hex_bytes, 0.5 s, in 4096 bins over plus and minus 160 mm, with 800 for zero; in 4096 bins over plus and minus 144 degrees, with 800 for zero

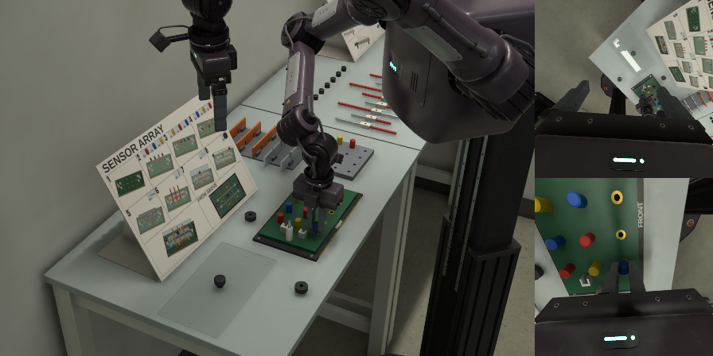R 122 1070 1375, 0 100 0, 88 0 -47, 14. L -97 631 1147, 0 100 0, -30 0 95, 110. Base. Camera 1967, 0 56 83, 100 0 0

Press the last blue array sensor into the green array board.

8007EF81E800800800FED800800800800800800000800800800
